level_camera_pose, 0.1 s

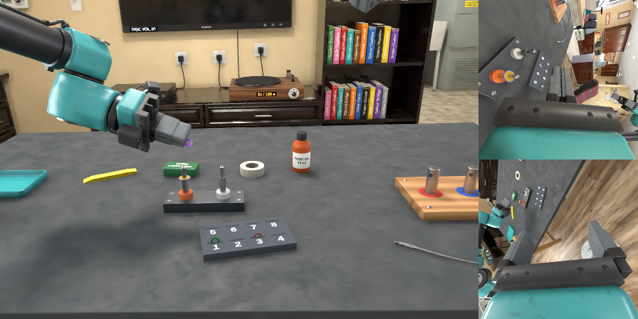R 90 10 124, 10 74 67, 63 47 -62, 94. L -107 205 624, 94 31 -13, 20 -83 -51, 0. Camera 1155, -1 38 93, 100 3 0
R523503281510574567563547438094 L473551406594531487520417449000

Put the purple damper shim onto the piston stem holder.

L471554409596523486516409461000
